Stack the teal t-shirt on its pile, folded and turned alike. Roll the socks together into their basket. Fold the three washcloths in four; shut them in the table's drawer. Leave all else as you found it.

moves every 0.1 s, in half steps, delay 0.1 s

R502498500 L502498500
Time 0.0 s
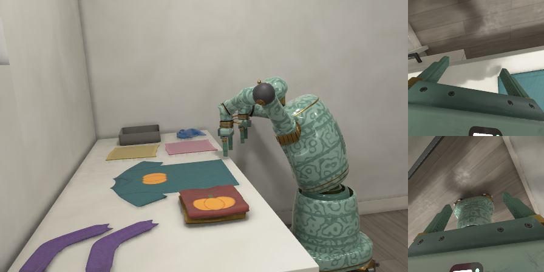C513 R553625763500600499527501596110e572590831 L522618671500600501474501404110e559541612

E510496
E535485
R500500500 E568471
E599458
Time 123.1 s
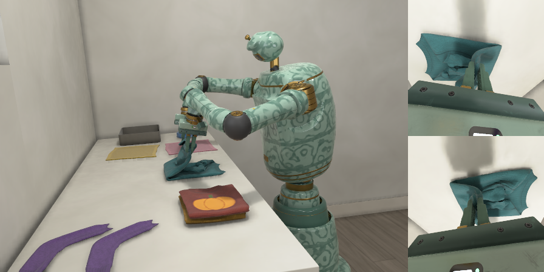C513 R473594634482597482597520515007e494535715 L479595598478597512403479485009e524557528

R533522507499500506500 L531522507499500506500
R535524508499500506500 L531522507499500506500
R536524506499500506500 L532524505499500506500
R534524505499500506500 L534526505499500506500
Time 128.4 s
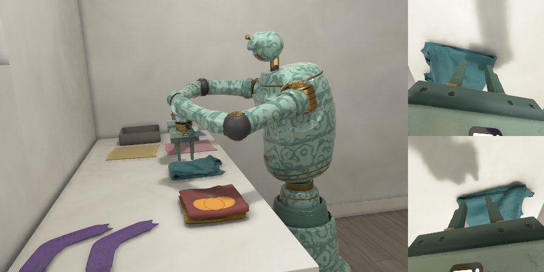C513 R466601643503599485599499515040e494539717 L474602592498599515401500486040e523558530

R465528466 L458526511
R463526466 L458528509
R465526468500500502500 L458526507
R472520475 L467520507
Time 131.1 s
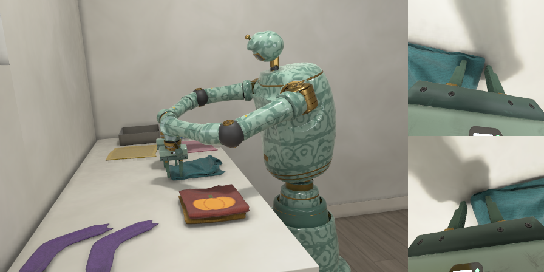C513 R454619632502599485599500514040e491550700 L462620596497599515401500485040e519566541

R502502500
R500504500 L502504500
hold
hold
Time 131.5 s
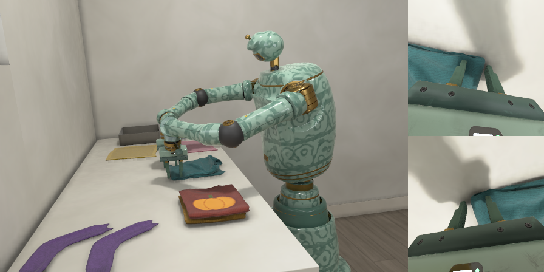C513 R454619632502599484599500514040e491550700 L462621596498599515401500485040e519566541

R502504500500498500495 L500504500500500500495
L502504500
R504504501500500500490 L504504501500500500495
R504504501 L504506501
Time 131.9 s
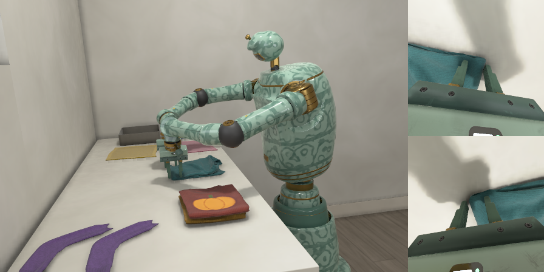C513 R454619632503599484599500515030e491550700 L462621596498599515401500485031e519566541

R504504501502500502496 L504506501500500500495
R504504501 L504504501
R504506501500500500495 L504506501500500500495
R504506501 L506506501
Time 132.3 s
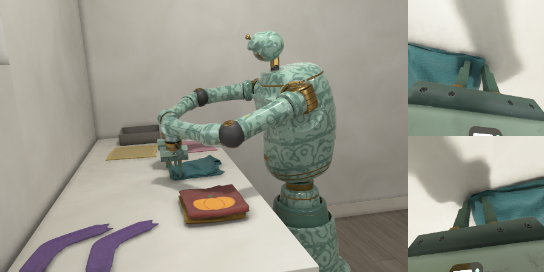C513 R455619632502599485599500515022e491550700 L463621596498599516401500485022e519566541

R504504501500500500495 L506506501500500500495
R506506501 L506506501
R504506501500500500495 L504506501500500500495
R506504501 L506506501
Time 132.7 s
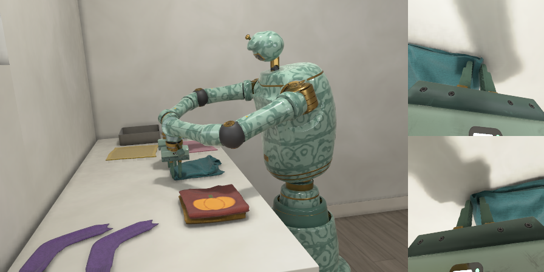C513 R456619632502599485599500515014e491550701 L464621597498599516401500485013e520567540

R506506501500500500493 L506506501500500500493
R506506503500500500493 L508506501500500500493
R508504503 L510506502
hold
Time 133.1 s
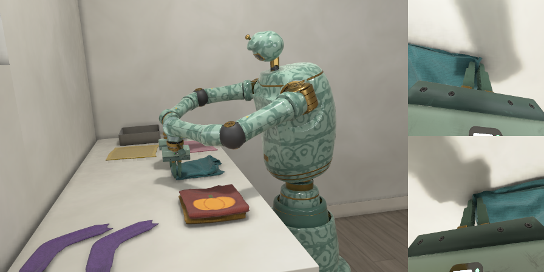C513 R457619632502599484599500515007e491550701 L465621597497599516401499485008e520567540

R504506501
hold
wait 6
R504494503 L504494501
R506482503 L506482499498500498500
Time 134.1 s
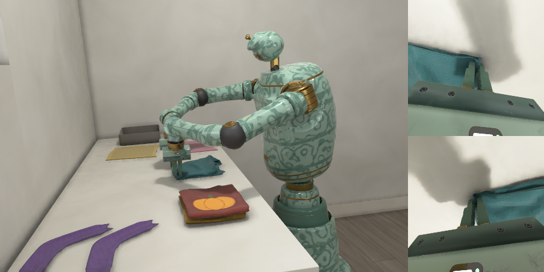C513 R457619632502599484599500515007e491550702 L465621597497599516401500485008e520567539

R508466503 L508466499
R512456504 L510454500
R514450504 L512450500
R514450502 L512452502
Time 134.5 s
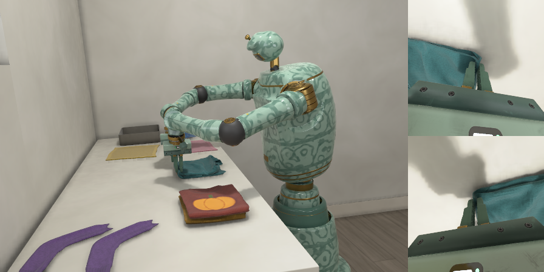C513 R459612633502599485599500515007e491547704 L467613597498599515401500485007e520563538

R516452503 L514452502
R516454503 L516452503
R518454503 L518452503
R520454503 L520454503
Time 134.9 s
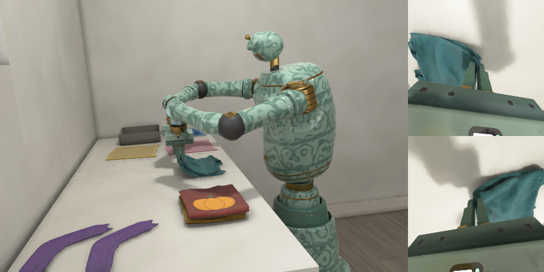C513 R462602633502599485599500515007e492541706 L469603597498599515401500485007e519558536

R522454503 L520456503
R522454502 L522454503
R522456502 L522454503
R522454503 L522454503
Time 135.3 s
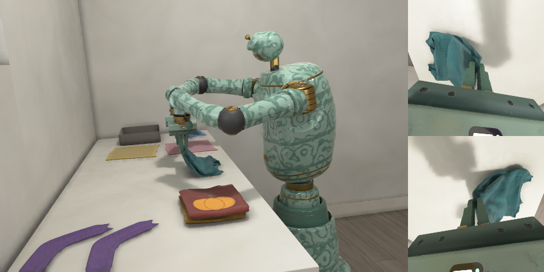C513 R467592634502599485599500515007e493535709 L474594598498599515401500485007e520553534

R524456504 L524456504
R524456504 L524456504
R522454503 L522456503
R522454503 L522454503
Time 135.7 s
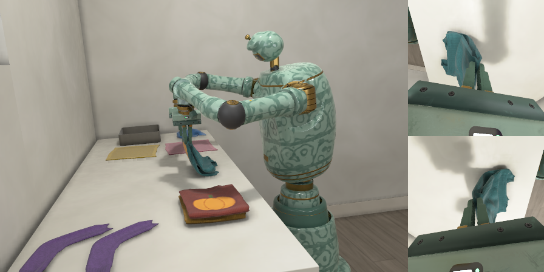C513 R472583634502599485599500515007e494530711 L478584599498599515401500485007e520548533

R522454503500502500500 L522454503
R524454502 L524454504
R524454502 L524454504
R526454502 L526456504
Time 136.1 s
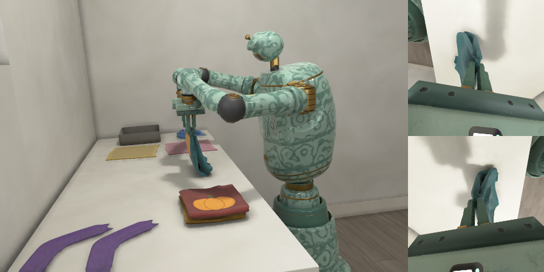C513 R476573635502599485599501514007e495524713 L483574599498599515401500485007e520543532

R526454504 L526454504
R524454504 L524454504
R520454503 L520454503
R514454502 L516454503
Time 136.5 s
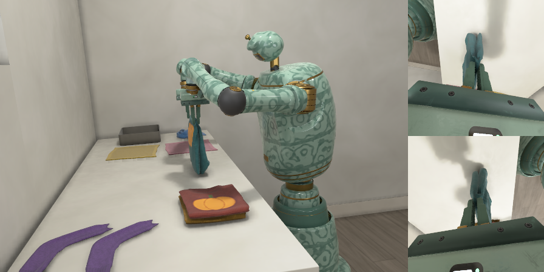C513 R482563636502599485599501515007e497519714 L488565600498599515401500486007e521537532

R508452501 L510452502
R504450501 L506450503500498500500
R502450498 L502452502
R500450498 L500452500
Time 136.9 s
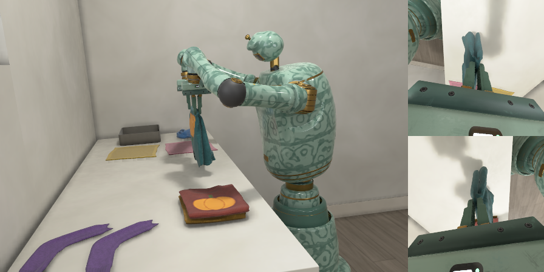C513 R483553636502599485599500515007e499514713 L489555600498599515401500485007e521530533

R498450500 L498450500
R496452499 L496450499
R496462499 L496460499
R496472499 L496472499
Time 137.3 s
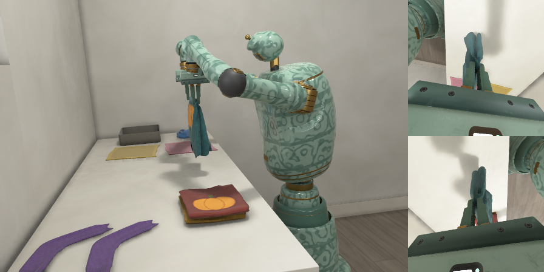C513 R482543636502599485599500515007e502508711 L489544600498599515401500485007e522523535

L498486500
R500494500
hold
hold
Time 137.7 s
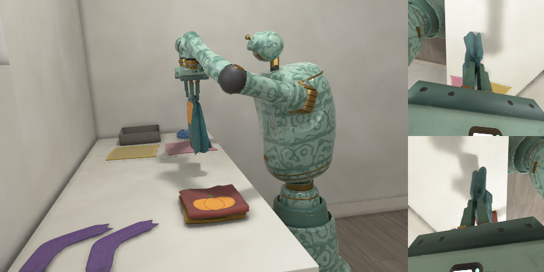C513 R482540636502599485599500515007e502506710 L488542600498599515401500485007e522520536

hold
hold
hold
hold
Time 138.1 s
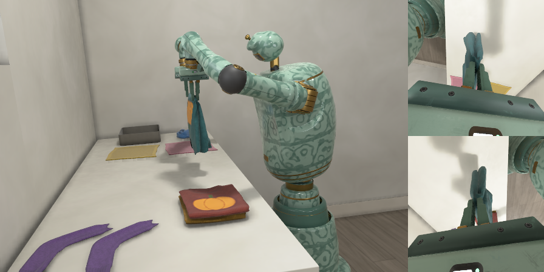C513 R482540636502599485599500515007e502506710 L488542600498599515401500485007e522520536

hold
hold
hold
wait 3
B500504499
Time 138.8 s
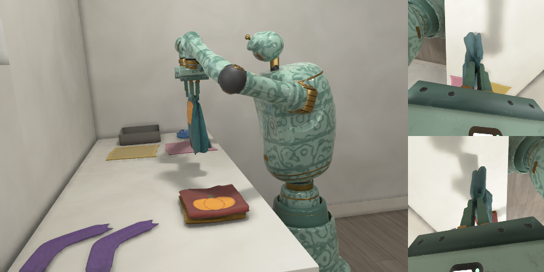C513 R482540636502599485599500515007e502506710 L488542600498599515401500485007e522520536

B499510497
B499517494
B499523492
B498529489
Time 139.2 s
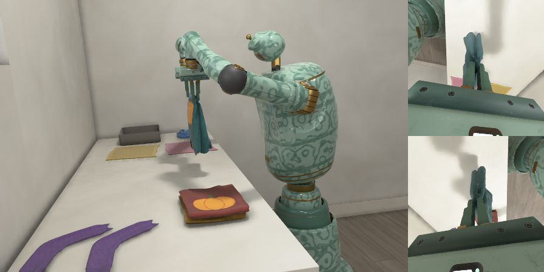C513 R483540632502599485599500514007e504506707 L489542597498599515401500486007e522520533

B497535487
B497541486
B498546484
B498550482
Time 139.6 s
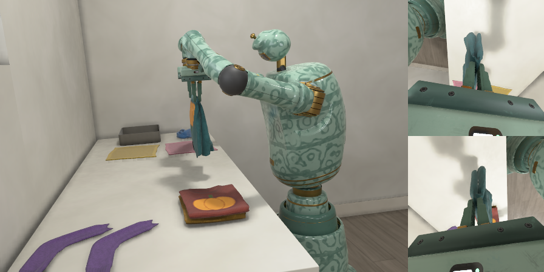C513 R486540622501599484599500510007e510506697 L491542586499599515401500490007e522520522

R500500500 B497554481
B496558480
B496560479
B497563478
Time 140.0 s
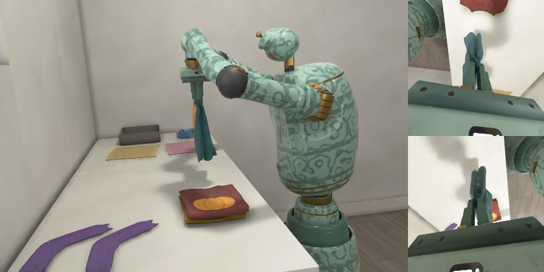C513 R490540605500599484600500504007e518506679 L493542569500599515400500496007e520520504

B497564478
B497564478
B497564478
B497564478
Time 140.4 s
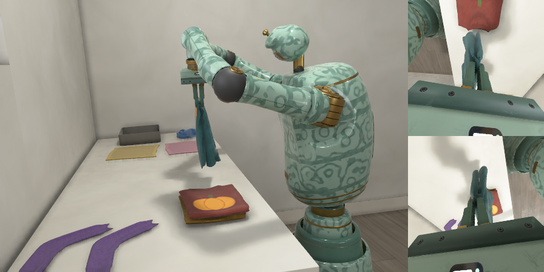C513 R493541586499599485600500498007e526506658 L493542550501599515400500502007e516520483

B496562478
B497560479
B497556480
B497553482
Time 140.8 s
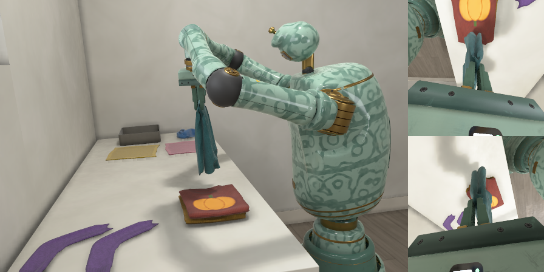C513 R496540567498599485600500491007e532506637 L493542531502599515400500508007e512520463

B497549483
B498544485
B498539486
B498533488
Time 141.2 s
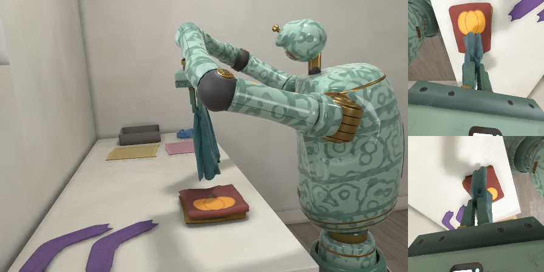C513 R496540552498599485599500487007e537506620 L492542516502599515401500513007e507520447

B498527490
B498521493
B499515495
B500508497
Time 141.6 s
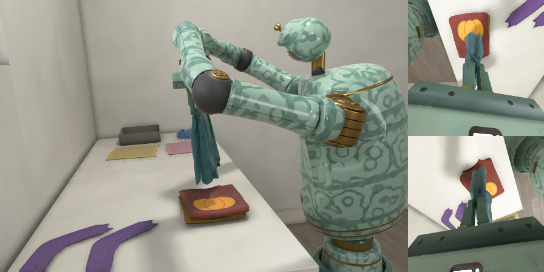C513 R496541544497599485599500484007e539506610 L491542509503599515401500516007e504520438

hold
hold
hold
hold
